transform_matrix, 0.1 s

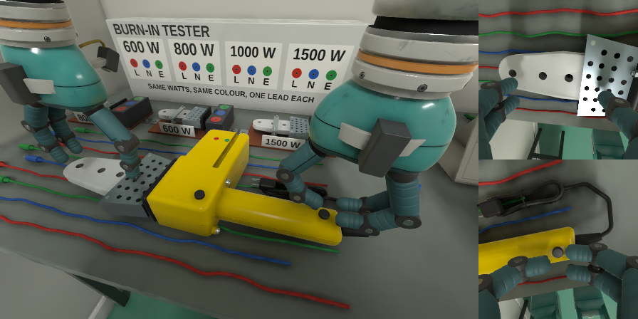R 339 -50 64, 1 1 -100, -18 -98 -1, 14, tips 0 -16 129, 12 15 131, -12 15 130. L 341 264 81, 0 14 -99, -3 -99 -14, 90, tips 0 54 145, 12 -53 147, -12 -53 147. Base. Head 14 40. Camera 191 20 250, 75 18 -64, 23 -97 0
right matrix: 0.983 -0.183 0.005 0.339 -0.183 -0.983 0.009 -0.050 0.004 -0.010 -1.000 0.064; gripper: 0.014; thumb: 0.000 -0.016 0.129; index: 0.012 0.015 0.131; middle: -0.012 0.015 0.130
left matrix: 0.999 -0.033 -0.004 0.341 -0.032 -0.990 0.138 0.264 -0.009 -0.138 -0.990 0.081; gripper: 0.090; thumb: 0.000 0.054 0.145; index: 0.012 -0.053 0.147; middle: -0.012 -0.053 0.147
base: 0.000 0.000 0.000
head: 0.237 0.697

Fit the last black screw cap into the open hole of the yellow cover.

right matrix: 0.983 -0.183 0.006 0.339 -0.183 -0.983 0.009 -0.054 0.004 -0.010 -1.000 0.064; thumb: 0.000 -0.017 0.129; middle: -0.012 0.014 0.130
left matrix: 1.000 -0.030 -0.004 0.341 -0.030 -0.990 0.137 0.264 -0.008 -0.137 -0.991 0.080; index: 0.012 -0.054 0.147
